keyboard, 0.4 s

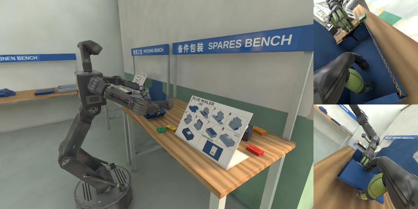R -21 463 1254, -25 85 47, -40 -53 75, 64, tips 15 7 124, 24 85 125, 6 86 126, -10 40 66, -21 40 59. L -115 525 1448, 2 100 -2, -54 3 84, 44, tips 16 -18 124, 24 -76 125, 6 -76 125, -10 -40 66, -21 -39 60. Base. Camera 543, -1 31 95, 100 3 0

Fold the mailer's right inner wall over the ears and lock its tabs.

R> a18 f5 w34 k5 l3 x1 middle 0 -1 0 L> x15
